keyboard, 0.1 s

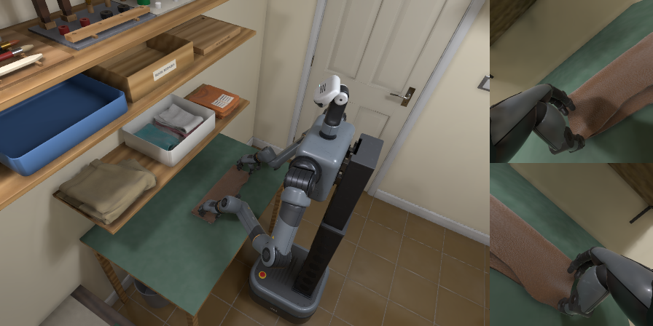R 88 1321 1253, -6 100 4, -87 -7 49, 51, tips 17 12 124, 27 80 125, 6 80 124, -16 80 121. L -86 1321 933, -6 100 4, 87 8 -49, 50, tips 17 -13 124, 27 -79 125, 6 -80 125, -15 -79 121. Base. Camera 1365, 5 71 70, 100 -7 0

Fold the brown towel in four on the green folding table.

R> x1
